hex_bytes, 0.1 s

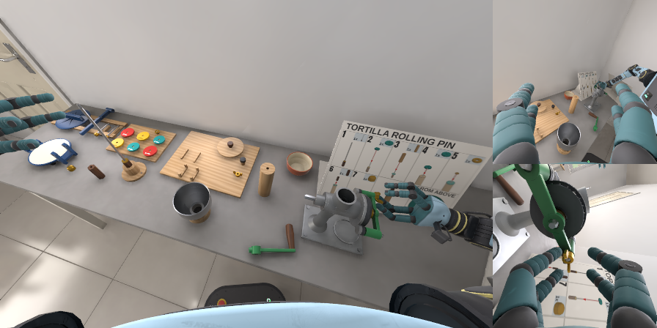R 401 479 249, -86 8 51, 6 -96 26, 35, tips 19 -26 131, 19 26 131, -19 26 131, -19 -26 131. L -370 210 262, 91 7 40, 40 -26 -88, 112, tips 19 66 131, 19 -66 131, -19 -66 131, -19 66 131. Base. Camera 1441, 0 79 61, 100 0 0

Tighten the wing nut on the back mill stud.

7F97DE80D7F58AF7CDAE98008008008008008008008008008008008008007FC805800800800000800800800800800800800800800800800800800800800
